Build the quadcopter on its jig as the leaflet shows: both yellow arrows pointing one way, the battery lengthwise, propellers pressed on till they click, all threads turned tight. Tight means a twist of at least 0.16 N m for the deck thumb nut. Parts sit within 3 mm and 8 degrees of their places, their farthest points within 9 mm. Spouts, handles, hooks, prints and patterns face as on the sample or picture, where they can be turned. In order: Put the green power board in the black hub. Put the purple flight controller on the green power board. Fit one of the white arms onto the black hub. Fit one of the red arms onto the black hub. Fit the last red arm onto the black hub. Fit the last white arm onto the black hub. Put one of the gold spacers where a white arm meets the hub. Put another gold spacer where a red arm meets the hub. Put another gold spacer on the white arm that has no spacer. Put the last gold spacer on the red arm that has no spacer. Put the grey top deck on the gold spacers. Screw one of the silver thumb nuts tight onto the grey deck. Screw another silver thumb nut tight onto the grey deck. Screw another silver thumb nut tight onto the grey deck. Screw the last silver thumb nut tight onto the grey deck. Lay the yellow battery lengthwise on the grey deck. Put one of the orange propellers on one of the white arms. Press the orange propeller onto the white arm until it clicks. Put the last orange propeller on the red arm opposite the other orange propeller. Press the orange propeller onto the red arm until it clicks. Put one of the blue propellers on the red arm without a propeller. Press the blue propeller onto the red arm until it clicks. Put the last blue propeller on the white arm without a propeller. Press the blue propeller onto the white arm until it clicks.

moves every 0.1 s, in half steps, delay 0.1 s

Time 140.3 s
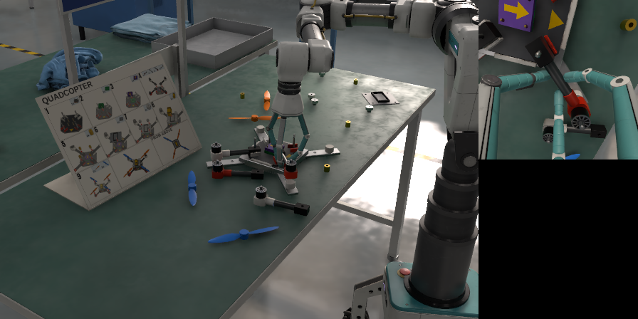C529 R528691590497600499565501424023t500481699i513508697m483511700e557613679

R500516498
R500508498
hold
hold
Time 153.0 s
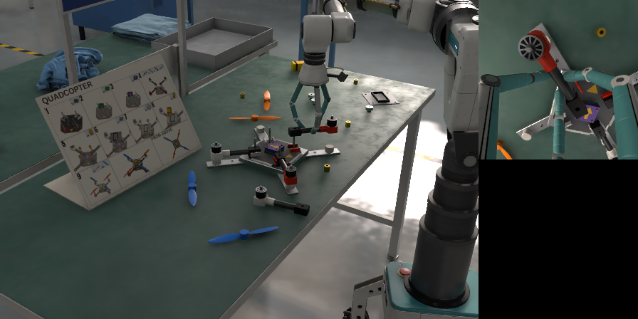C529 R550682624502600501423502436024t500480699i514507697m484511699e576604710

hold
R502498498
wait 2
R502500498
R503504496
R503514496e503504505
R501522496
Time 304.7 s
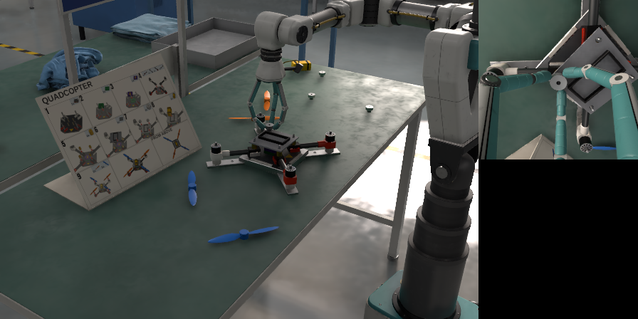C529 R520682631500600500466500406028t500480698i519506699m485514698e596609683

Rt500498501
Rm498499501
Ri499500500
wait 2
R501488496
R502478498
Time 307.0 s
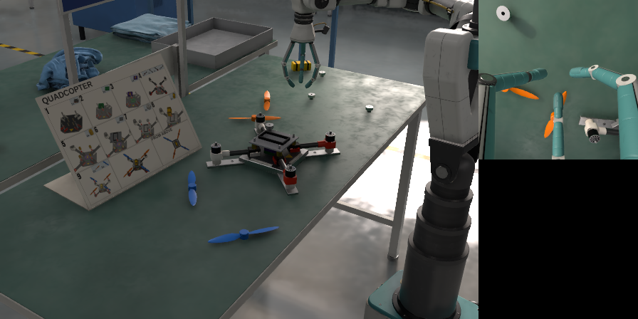C529 R549675699500600500484499401039t500475699i523513700m478513700e641606708

R562542635502488500500
R554558617502490500500
R540554582
R523538548
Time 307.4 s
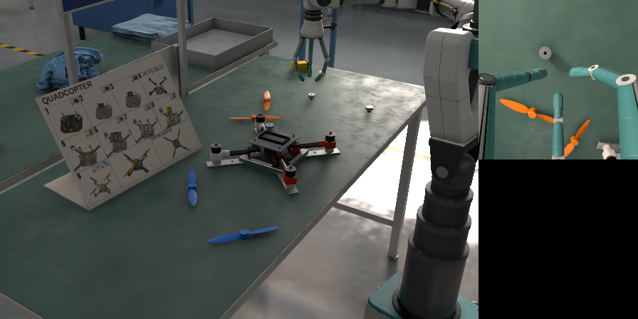C529 R559681722500600499491499400039t500475699i523513700m478513700e651608710

R510516520
hold
R500500498
hold
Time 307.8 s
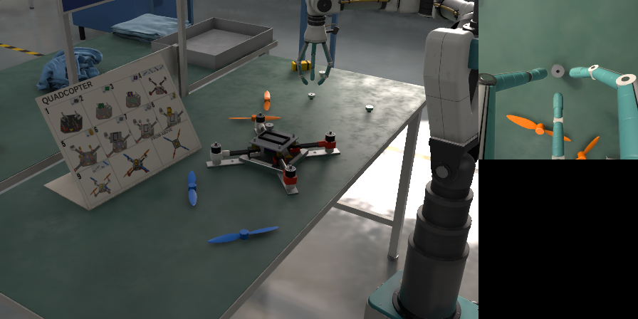C529 R562686729500600500492500400039t500475699i523513700m478513700e653611711

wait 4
R498496498
hold
hold
hold
R501502496t500499500m499500500
R501510496500498500500
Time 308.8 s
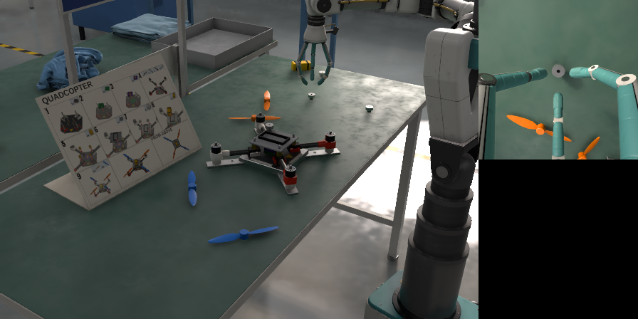C529 R562686729500600500492500400039t500475699i523513699m478513700e653611711

R501526496
R500542498
R498552498
R501552496
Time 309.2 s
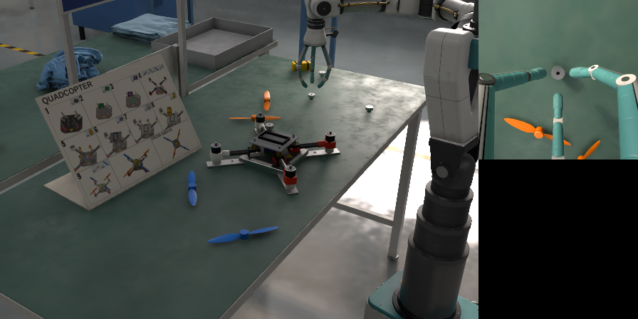C529 R562690728500600500493500400040t500474699i523513700m477513700e653613711

R501544496
R501532496
R500520498e496506499
R500510498
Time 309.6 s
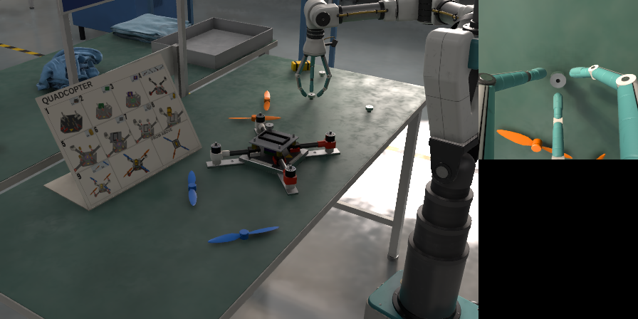C529 R562698728500600500493500400040t500474699i523513700m477513700e652617710

hold
hold
hold
Rt500502500i498499500m503498500
Rt500505500i496498500m505497500
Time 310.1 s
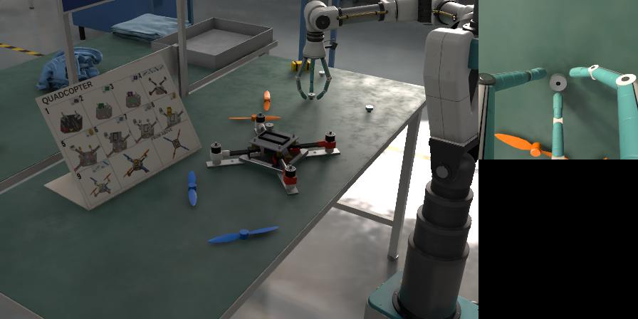C529 R562699728500600500493500400040t500474699i523513700m477513700e652616710

Ri496498500m505497500
Rt500505500i496498500m505497500
Rt500505500i496498500m505497500
Rt500505500i496498500m505497500
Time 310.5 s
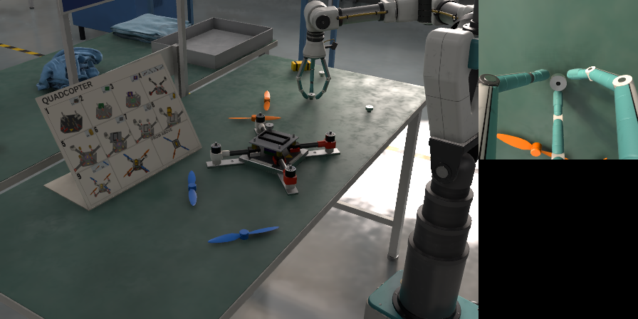C529 R562699728500600500493500400028t500479699i518511699m483510700e652616710

Rt500505500i496497500m505497500
Rt500499500i500499500m501500500
Rt500506498i492495497m508495497
Rt500512496i484491494m516491493
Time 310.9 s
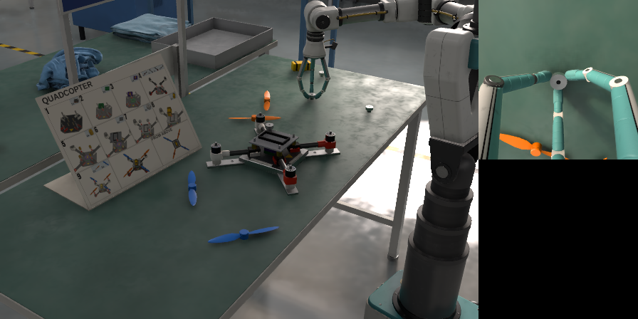C529 R562699728500600500493500400021t500483700i516509700m486508700e652616710

Rt500518493i479489491m521487490
Rt500517494
hold
Rt500515495i481487492
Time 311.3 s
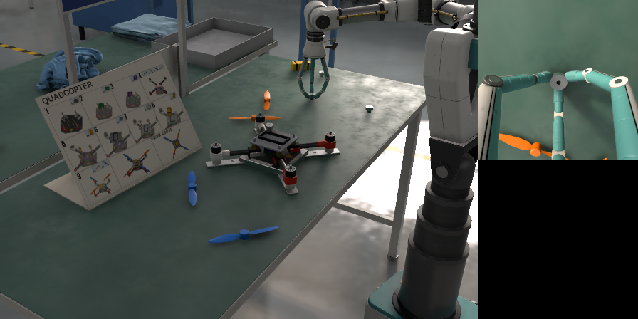C529 R562699729500600500493500400018t500485698i514509699m488508699e652616710

hold
hold
R499490496
R499478496
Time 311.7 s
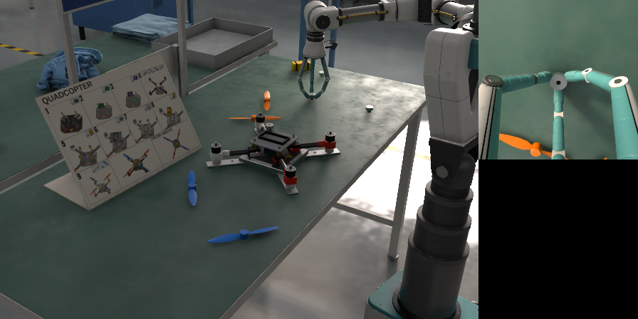C529 R562699728500600500493500400018t500484699i514509699m488508699e652616710

R499448496
R499420494502498500500m519486491
R496394481502490500500
R492386460500476500500e498452502
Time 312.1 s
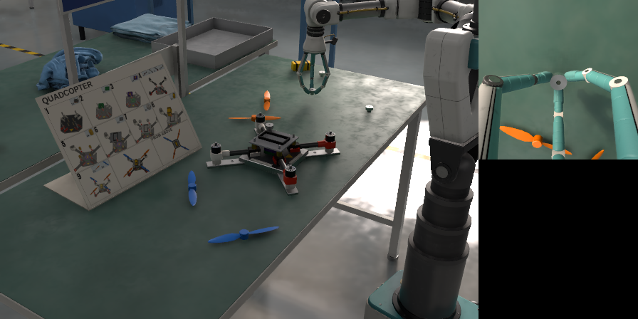C529 R562693728500600500493500400018t500484699i514509699m488508699e653614710

R482402419500450498500e488456500
R473428384500428498500e478468498
R467460354500410498500e468484496
R465480342498400500500e460494494
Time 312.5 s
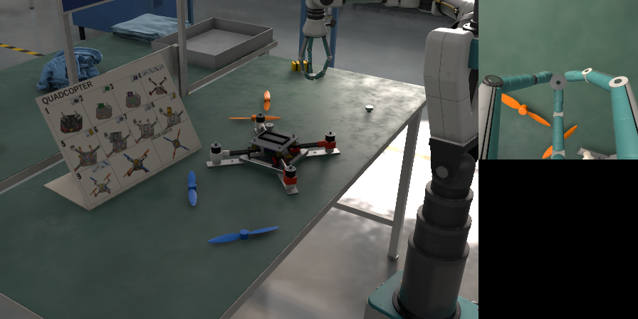C529 R560677718500600501516501401018t500484699i514509699m488507699e652607711

R464492337498396500500e451500492
R462496335498396500500e441502488
R462498335500396500500e432502484
R462498335500396500500
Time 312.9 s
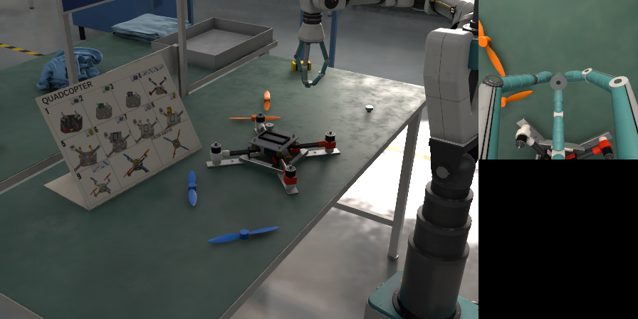C529 R554675692500600500568500426018t500484699i514509699m488507699e644606709

R462498335500396500500
R462498335498396500500m518485491
R462498335498396500500
R464498335498396500500e399500453
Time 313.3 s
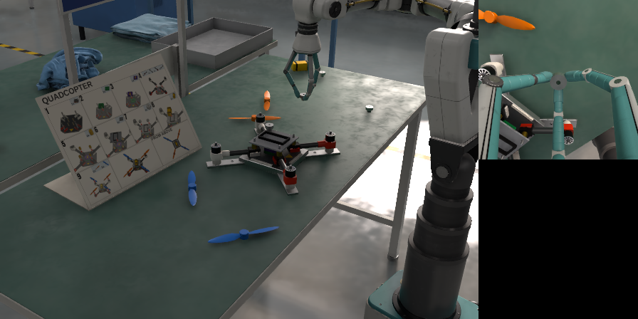C529 R547675665500600501597500478018t500484699i514509699m488507699e629606705

R464498335500396500500e399498447
R463498339500398500500e396498438
R465500350500406500500i482487492m519486491e407502438
R470500369498418500500
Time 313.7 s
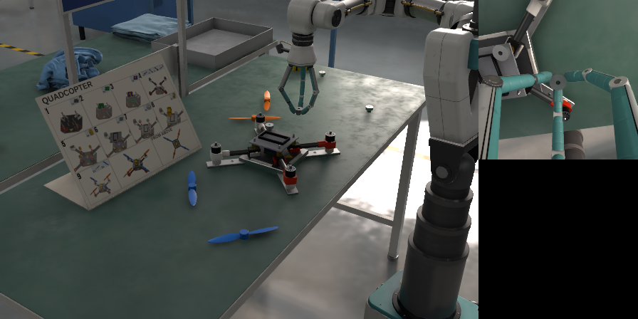C529 R541675638500600501593500537018t500484699i513508699m487507699e612606696

R480498406498442500500
R489498443498464500500
hold
hold
